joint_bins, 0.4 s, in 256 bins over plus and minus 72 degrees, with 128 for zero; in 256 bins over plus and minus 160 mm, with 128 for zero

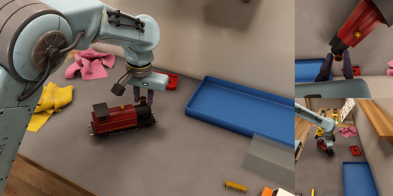R joints 26 27 24 93 -33 74 -28, 566 -81 101, 0 0 -100, -15 99 0, 28. Torso joints 357. Base. Camera 56 -373 563, 70 36 -62, 47 -88 2

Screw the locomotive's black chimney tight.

141 129 145 131 119 128 54 98 128 128 128 128
